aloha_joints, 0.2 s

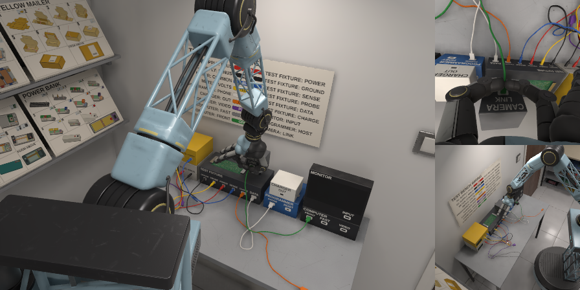R joints 21 45 1 107 20 21 -112, 717 -203 191, 20 6 -98, 28 95 12, 0, tips 0 -17 159, 30 126 155, 0 4 159, -30 127 155. Torso joints 678. Base. Camera -402 -237 975, 85 12 -52, 15 -99 2
[0.362, 0.777, 0.013, 1.859, 0.353, 0.359, -1.954, 0.00, 0.000, -0.017, 0.159, 0.030, 0.126, 0.155, 0.000, 0.004, 0.159, -0.030, 0.127, 0.155, 0.678, 0.000, 0.000, 0.000]

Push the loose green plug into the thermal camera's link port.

[0.363, 0.784, 0.014, 1.843, 0.350, 0.364, -1.958, 0.00, 0.000, -0.014, 0.158, 0.030, 0.126, 0.156, 0.000, -0.002, 0.155, -0.030, 0.127, 0.155, 0.678, 0.000, 0.000, 0.000]
